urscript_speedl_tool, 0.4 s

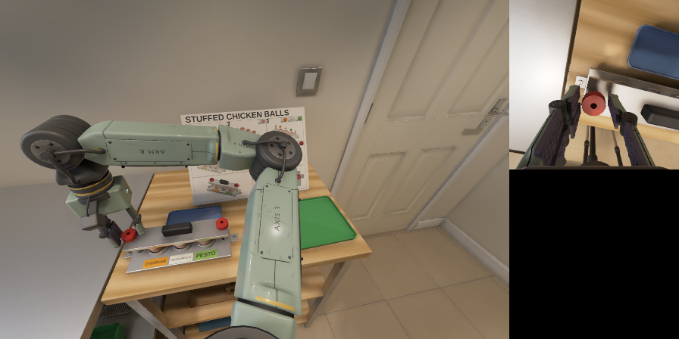R -307 385 260, 0 100 0, 92 0 40, 38. Base. Camera 475, 0 60 80, 100 0 0

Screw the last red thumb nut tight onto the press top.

speedl(in_tool([0.000, 0.000, 0.000, 0.00, 0.00, -1.85]), a=5)
rq_move(173)
set_base([0.000, 0.000, 0.000])
